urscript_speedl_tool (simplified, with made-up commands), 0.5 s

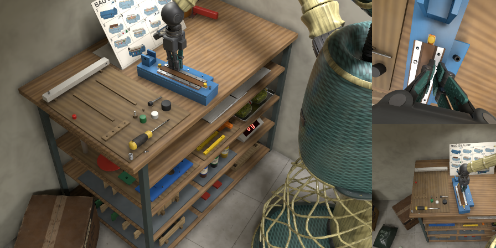R -37 1195 1556, 4 100 -3, 57 1 82, 7. Base. Camera 1276, 0 70 71, 100 0 0

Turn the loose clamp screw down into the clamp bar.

speedl(in_tool([0.008, -0.015, 0.002, 0.11, -0.01, 2.17]), a=5)
rq_move(255)
set_base([0.000, 0.000, 0.000])
